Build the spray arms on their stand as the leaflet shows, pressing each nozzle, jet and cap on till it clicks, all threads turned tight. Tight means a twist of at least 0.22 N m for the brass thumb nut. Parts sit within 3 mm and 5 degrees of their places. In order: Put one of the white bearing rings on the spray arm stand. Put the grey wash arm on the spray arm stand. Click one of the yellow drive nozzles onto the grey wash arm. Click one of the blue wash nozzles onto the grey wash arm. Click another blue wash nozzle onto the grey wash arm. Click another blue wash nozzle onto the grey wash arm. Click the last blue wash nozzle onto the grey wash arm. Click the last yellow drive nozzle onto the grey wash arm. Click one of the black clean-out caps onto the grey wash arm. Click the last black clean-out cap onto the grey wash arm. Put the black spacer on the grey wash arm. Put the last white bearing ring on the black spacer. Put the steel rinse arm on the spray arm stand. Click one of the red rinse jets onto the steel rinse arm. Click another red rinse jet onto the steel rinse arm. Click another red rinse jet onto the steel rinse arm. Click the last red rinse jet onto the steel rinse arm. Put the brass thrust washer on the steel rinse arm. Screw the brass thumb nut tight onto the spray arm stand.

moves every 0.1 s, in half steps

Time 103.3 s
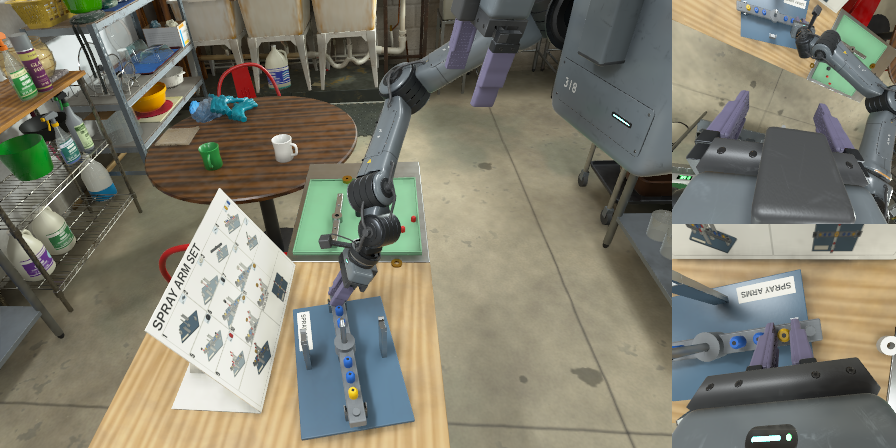C539 R486689418450587493487501599026e534599495 L543558396483598511487487598094e579483315

hold
R499500498
hold
hold
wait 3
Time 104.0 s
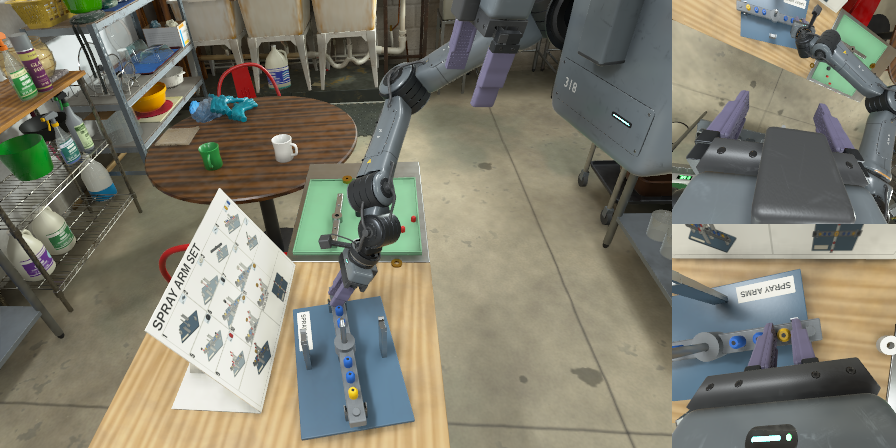C539 R486689418450587493487500599024e535599495 L543558396483598511487487598094e579483315

R501478502
R505456509500500500517
R513448533e502476544
R528456559500498500500
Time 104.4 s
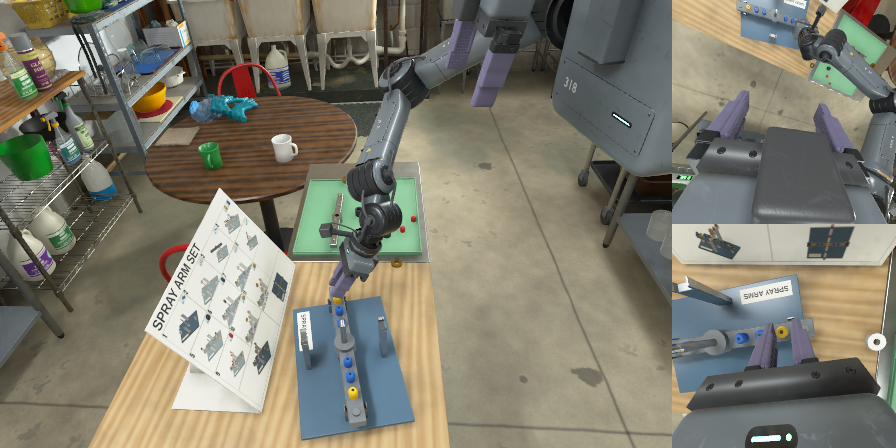C539 R487682421450586493487501599024e535596499 L543558396483598511487487598094e579483315

R539478579500496500500
R543502588500494500500
R546514591500494500500
R546514591500494500500
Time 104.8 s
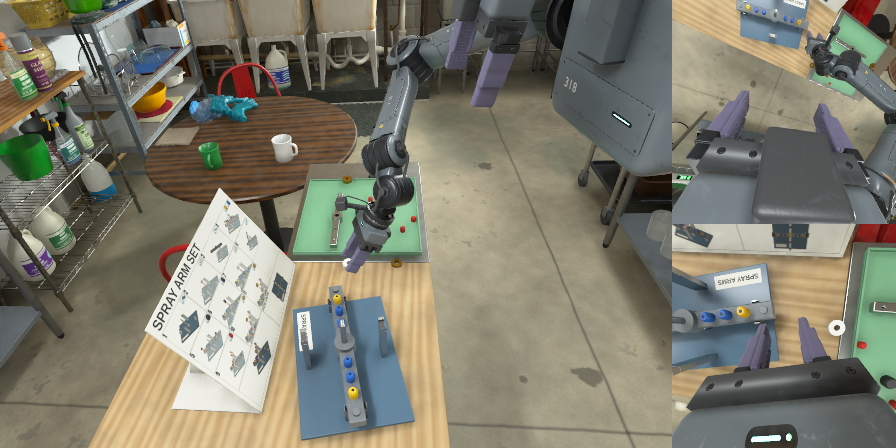C539 R496680439450586491483501599041e542590518 L543558396483598511487487598094e579483315

R546514591500494500500
R547514593500496500500
R547514593500496500500
R546514591500494500500
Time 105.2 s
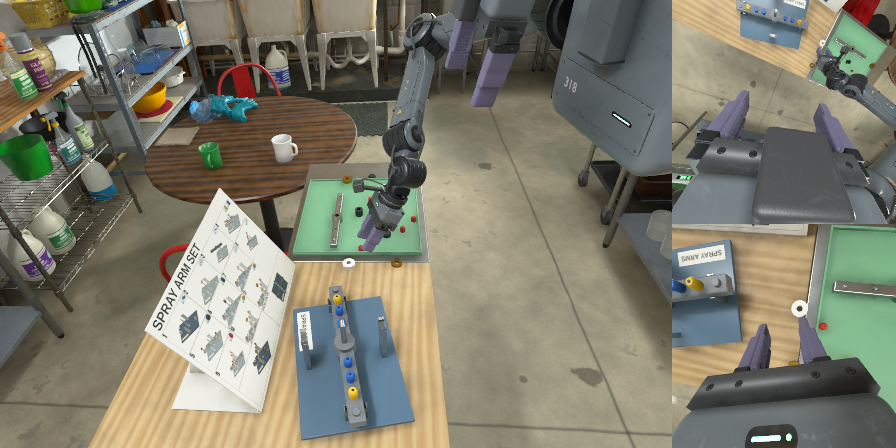C539 R507683460451586490480500598041e555582535 L543558396483598511487487598094e579483315

R546516591500494500500
R544514590500494500500
R544516590500494500500
R539518583500496500500
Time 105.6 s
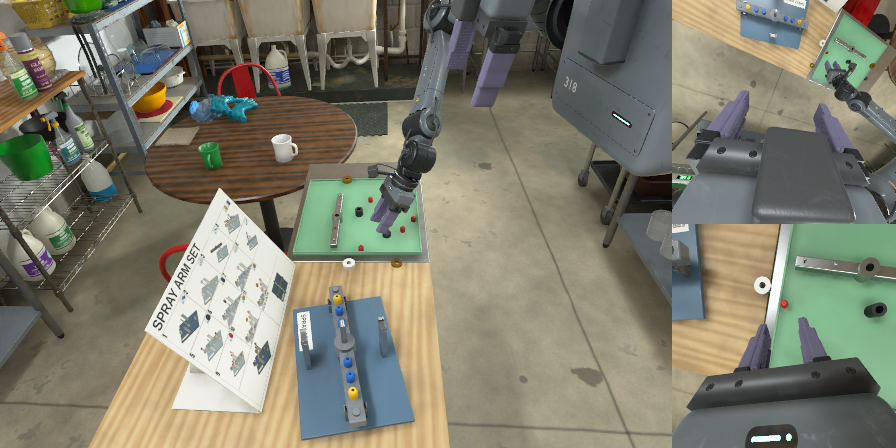C539 R516686480451587487475500597041e569575546 L543558396483598511487487598094e579483315

R529530556
R514536527
R506526508
hold
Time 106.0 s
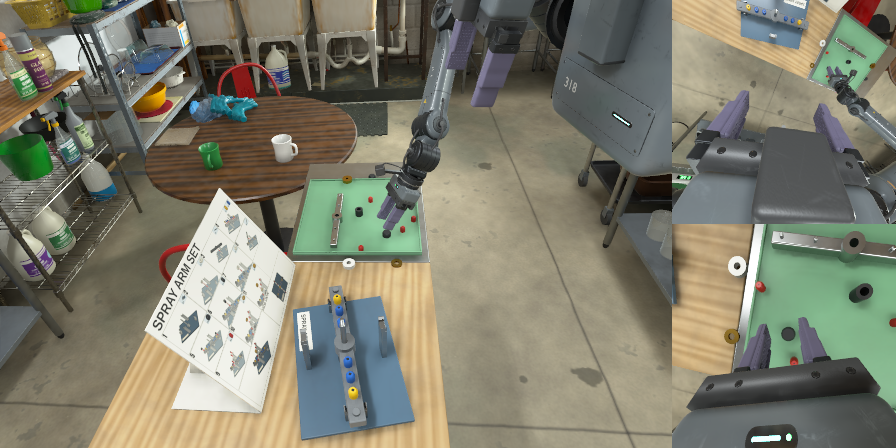C539 R521692488452587487475501597041e572575547 L543558396483598511487487598094e579483315

R498500501
hold
R499502498
R498518501
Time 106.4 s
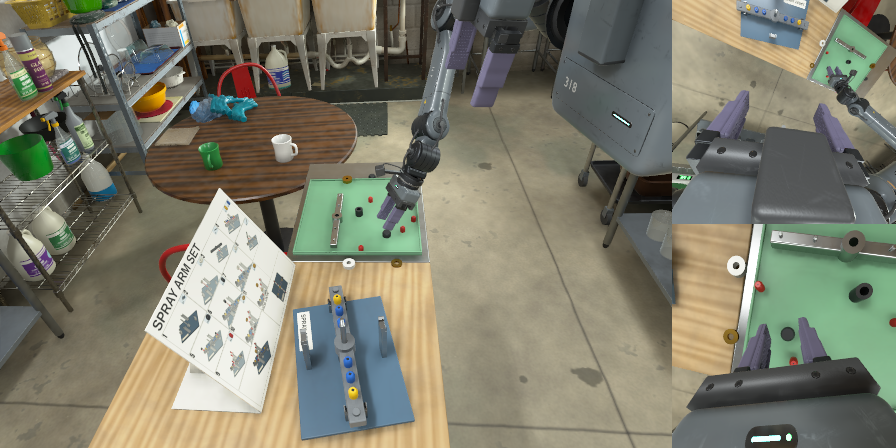C539 R520692488452587487475500597041e572575547 L543558396483598511487487598094e579483315

R498536501
R500540500e479524483
R500538500
R498524501
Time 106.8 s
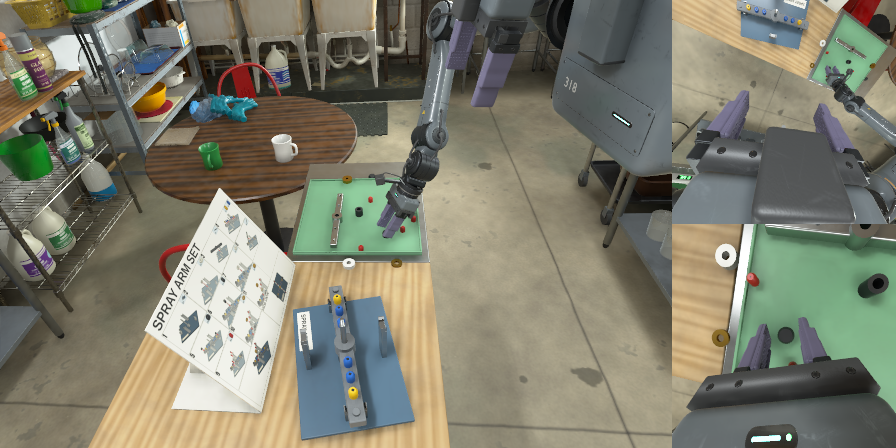C539 R520700488452587487475500597041e568580544 L543558396483598511487487598094e579483315

R501514502
hold
hold
R500500497500500500460
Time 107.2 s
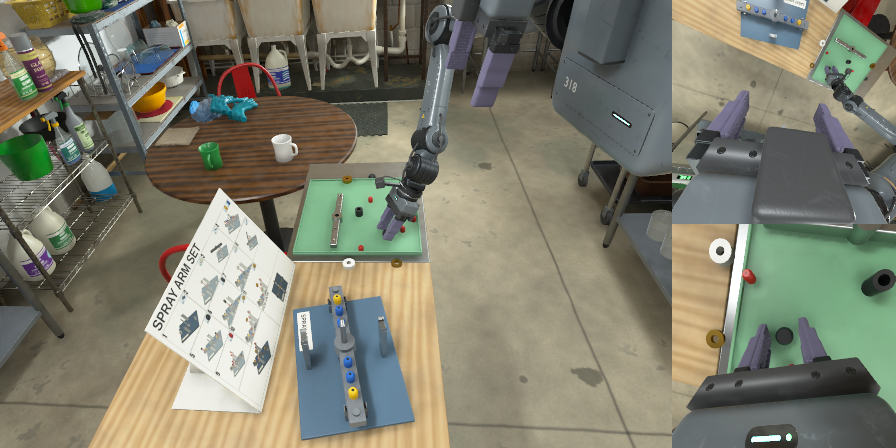C539 R520702488452587487475500597041e568581543 L543558396483598511487487598094e579483315

hold
hold
hold
hold
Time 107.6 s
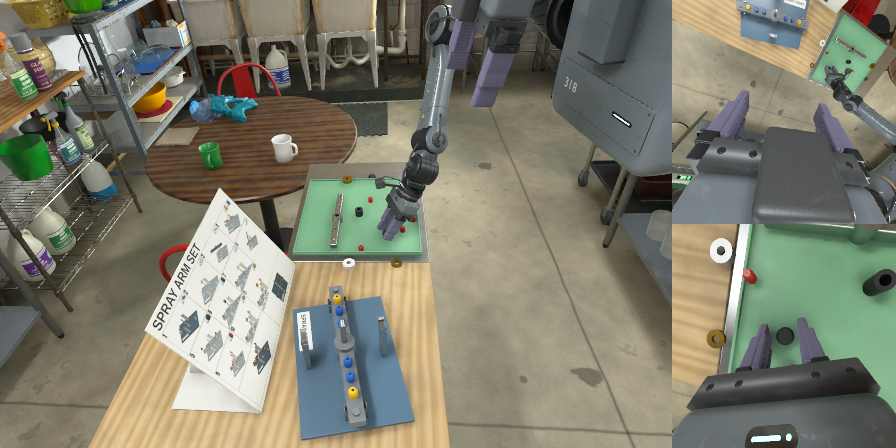C539 R520702488452587487475500597031e568581543 L543558396483598511487487598094e579483315

hold
hold
hold
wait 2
R499478496
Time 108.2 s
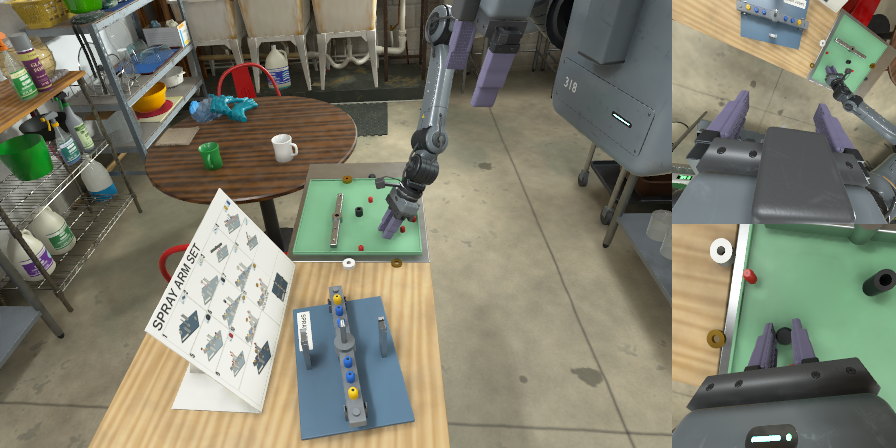C539 R520702488452587487475500597024e568581543 L543558396483598511487487598094e579483315

R497458487500498500500
R493454468500494500500
R487460441500490500500
R483466417500486500500
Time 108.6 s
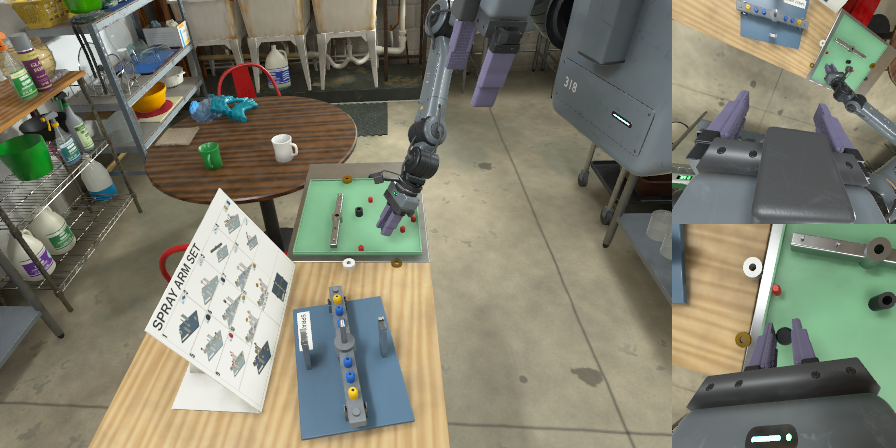C539 R518692479452587485469500595024e568578544 L543558396483598511487487598094e579483315

R481472401500484500500
R481474398500486500500
R480474396500486500500e446520461
R480474399500484500500e443516456
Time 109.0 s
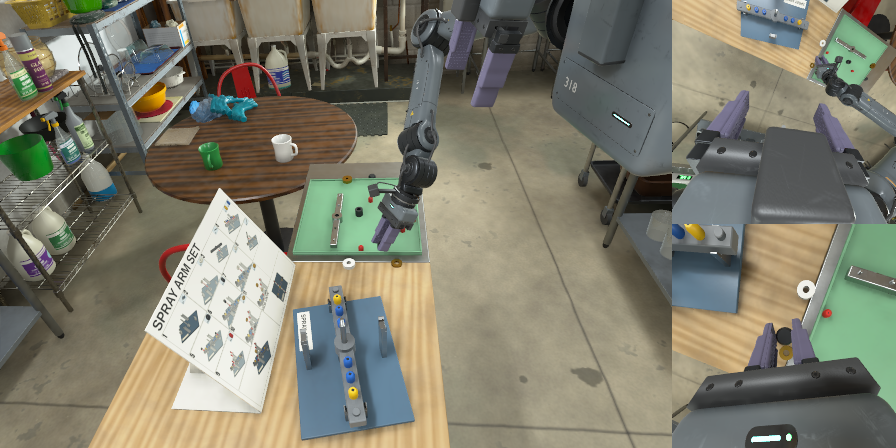C539 R515687459454586480460500592024e558582537 L543558396483598511487487598094e579483315

R480474399499484498500
R481474398499484498500
R481474398500484500500
R480472399500486500500
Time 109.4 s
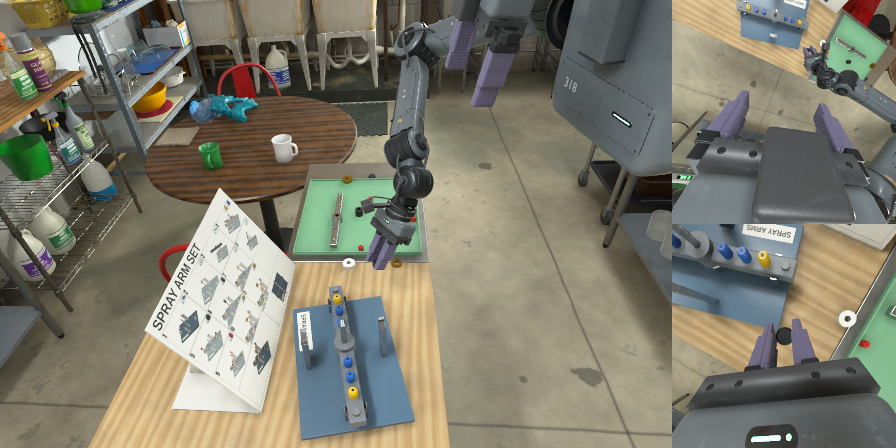C539 R510681434457586473448500585024e546586526 L543558396483598511487487598094e579483315

R481474398500486500500
R481474398500484500500e447510425
R480474399500484500500
R481472401500484500500
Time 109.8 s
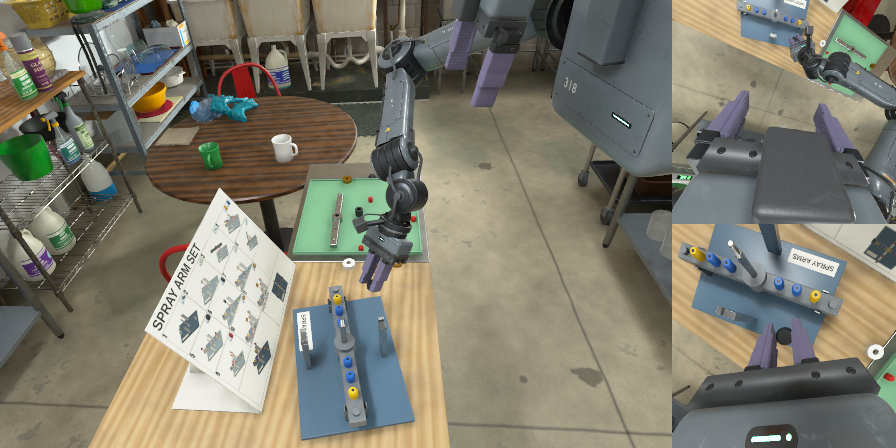C539 R506675411461586468438501578024e535589509 L543558396483598511487487598094e579483315

R483474399500484500500
R483474399500486500500
R481472398500486500500
R481472398500484500500
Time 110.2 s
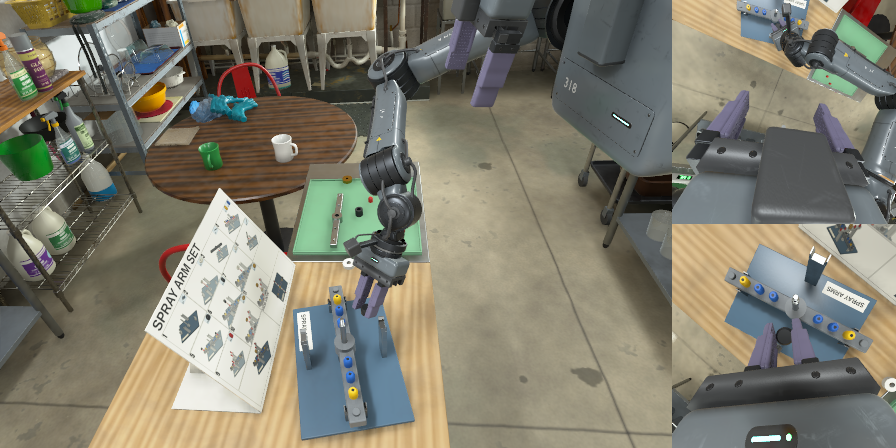C539 R502669389465587464429500571024e528590491 L543558396483598511487487598094e579483315

R481474398500484500500
R481474401500484500500
R482474402500484500500
R484480408500480500500
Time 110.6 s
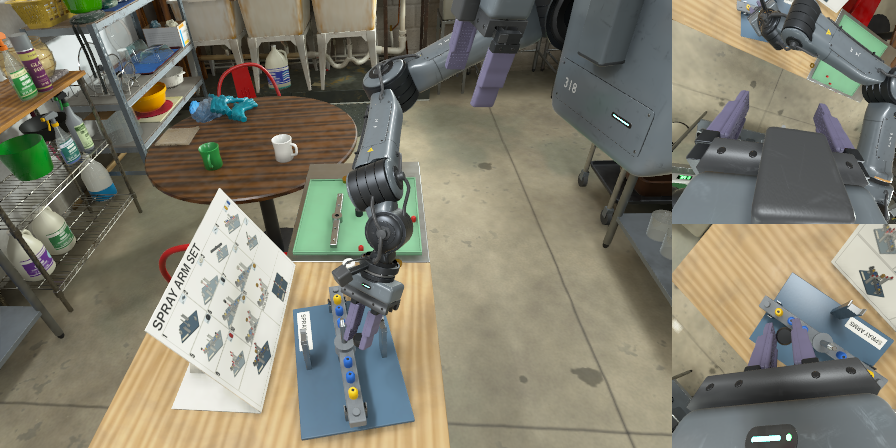C539 R498664367470587460421500561024e524588471 L543558396483598511487487598094e579483315

R486492414500478500500
R484520421498486501500
R486550427
R492578451
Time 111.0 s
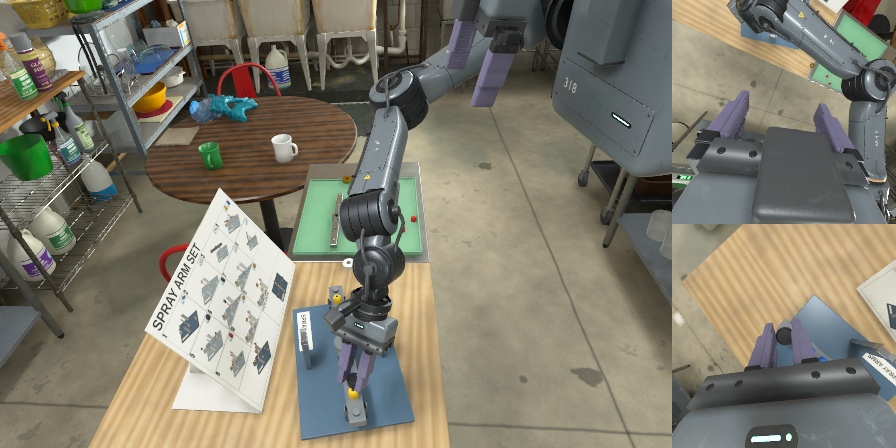C539 R495670350473587457416501554024e526588453 L543558396483598511487487598094e579483315

R496590475500500500500
R499580496
R500560500
R498534504
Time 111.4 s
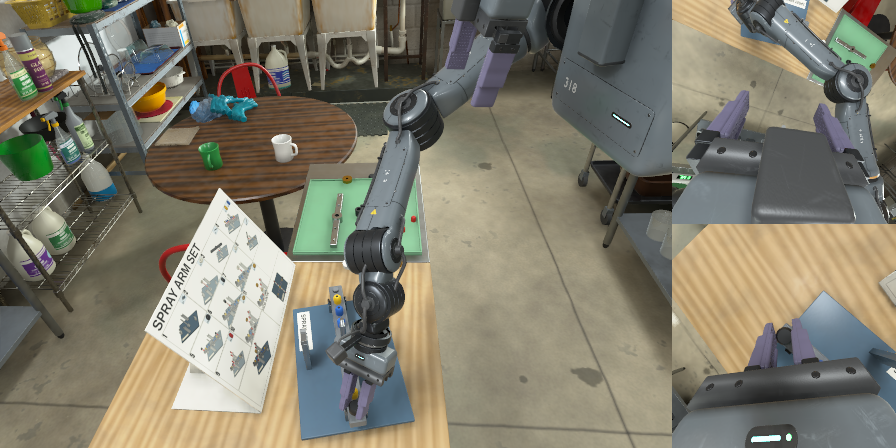C539 R495686348474587458416501554024e532594444 L543558396483598511487487598094e579483315

hold
hold
hold
R501504502
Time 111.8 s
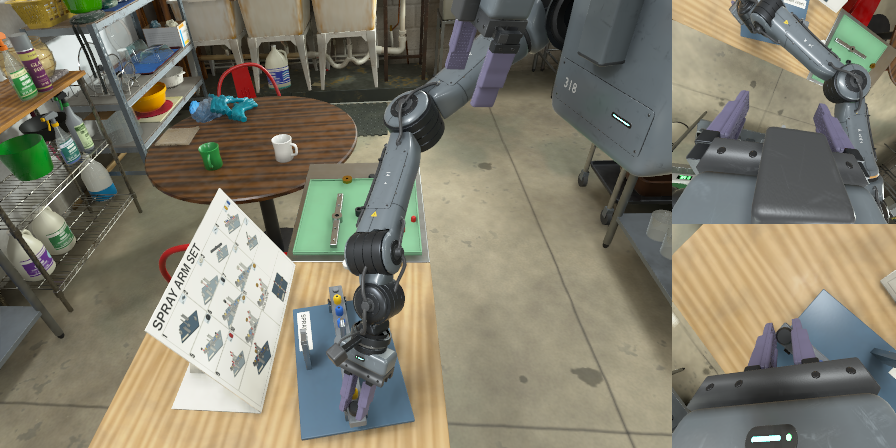C539 R495686348473587458416501554024e533595444 L543558396483598511487487598094e579483315

R502508503
R502510503
R501510502
R500512500
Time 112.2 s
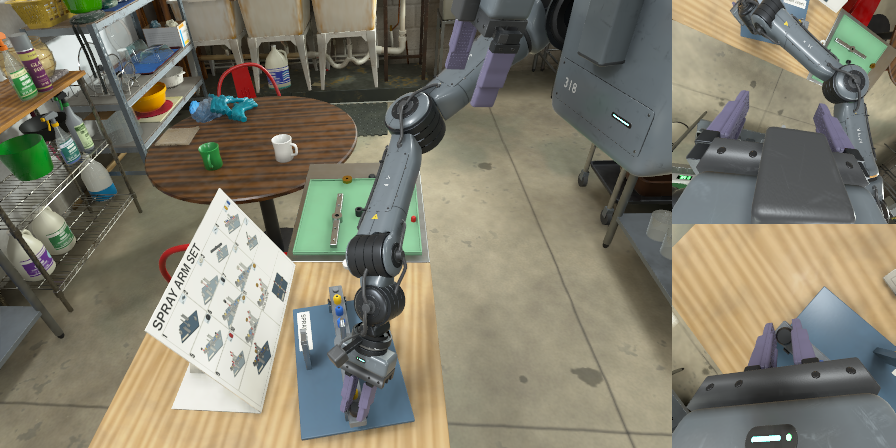C539 R495688349473587458416501554024e533595444 L543558396483598511487487598094e579483315

R500512500
R501508502
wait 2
R501510504
R503518508
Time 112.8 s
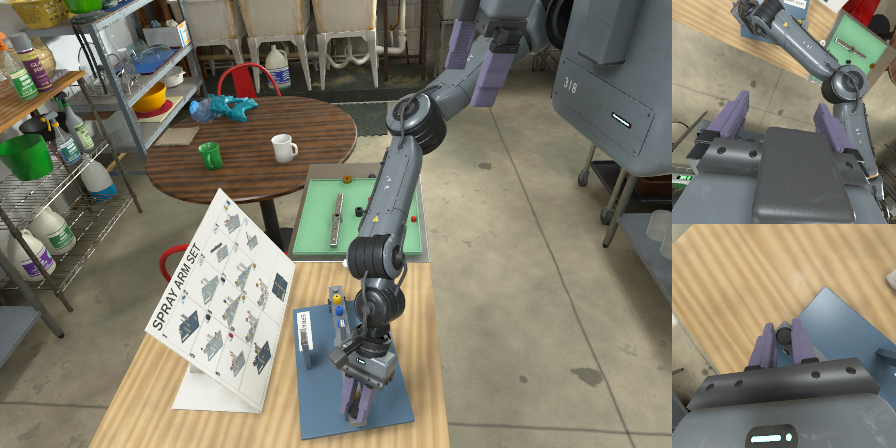C539 R495689349473586457416501554024e534596444 L543558396483598511487487598094e579483315

R505524509
R506530511
R505530514
R506526511
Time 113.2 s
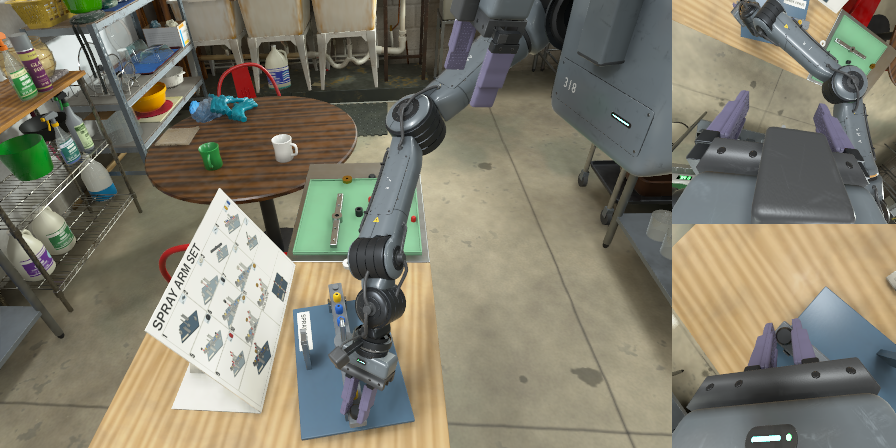C539 R495690349473586456416501554024e534597445 L543558396483598511487487598094e579483315

R503514508
R501502504
R501500502
hold
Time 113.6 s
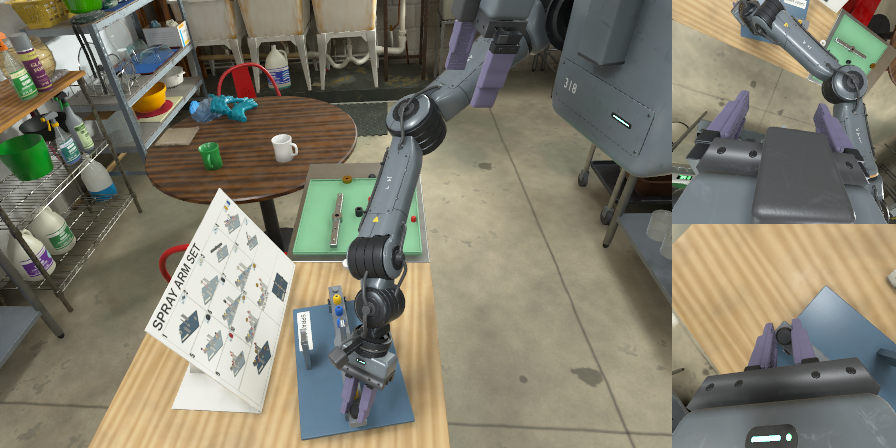C539 R495689349474586457416501554024e534596444 L543558396483598511487487598094e579484315

hold
hold
R500500500500500500510
R500500500500500500506
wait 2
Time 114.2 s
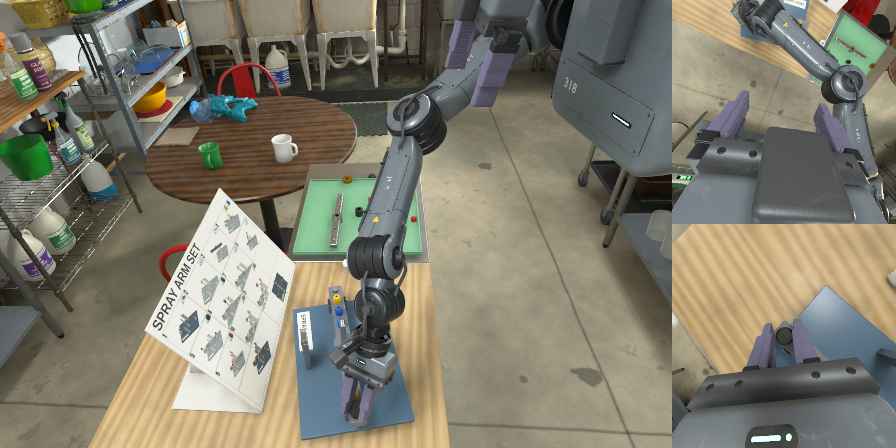C539 R495689349474586457416501554026e534596444 L543558396483598511487487598094e579483315

hold
R498500501
hold
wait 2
R500476500
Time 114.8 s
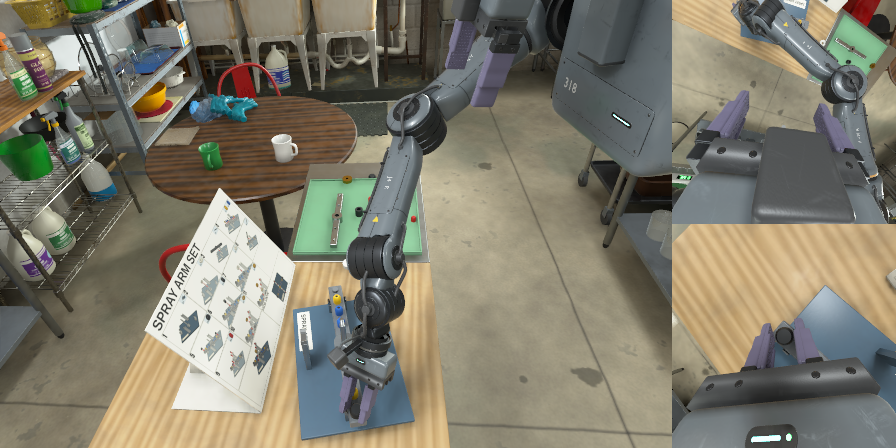C539 R495689349474587457416501554030e534596444 L543558396483598511487487598094e579483315

R500448500
R498422501
R501406507
R504402525
